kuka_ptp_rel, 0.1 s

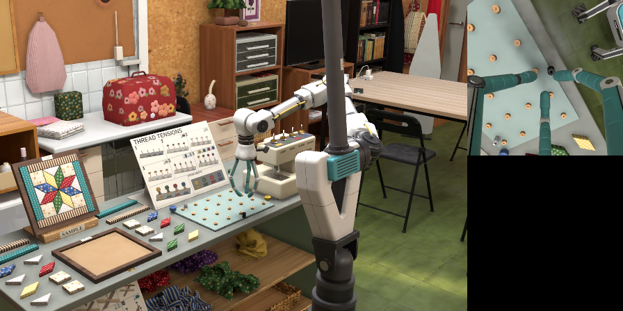R joints 126 41 -116 126 103 -73 -42, 511 -123 866, 0 -1 -100, -51 86 -1, 27, tips 0 -20 199, 17 10 200, -17 10 200. Torso joints 238. Base. Camera -893 1388 1717, 66 -68 -32, -71 -70 1

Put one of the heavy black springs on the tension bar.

PTP_REL {A1 -0.39, A2 -0.51, A3 -0.97, A4 0.27, A5 -1.06, A6 1.06, A7 0.76}
GRIP(27.6)
